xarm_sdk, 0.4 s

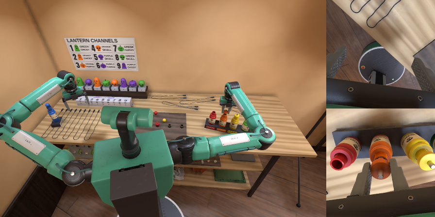R 399 -674 168, -1 0 -100, -43 -91 0, 30. L 558 308 303, 0 0 -100, 29 -96 0, 110. Base. Camera -415 -48 1010, 74 -15 -65, -22 -97 -2
right.set_servo_cartesian([398.9, -674.2, 168.4, 179.8, 0.3, -25.2])
right.set_gripper_position(233)
left.set_servo_cartesian([557.8, 307.9, 302.9, 179.8, 0.1, 17.2])
left.set_gripper_position(850)
base.move(0.0, 0.0, 0.0)

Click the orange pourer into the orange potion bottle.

right.set_servo_cartesian([399.0, -673.8, 150.6, 179.9, 0.3, -25.2])
right.set_gripper_position(156)
left.set_servo_cartesian([557.7, 307.9, 303.0, 179.8, 0.1, 17.1])
base.move(-0.1, 0.0, 0.0)
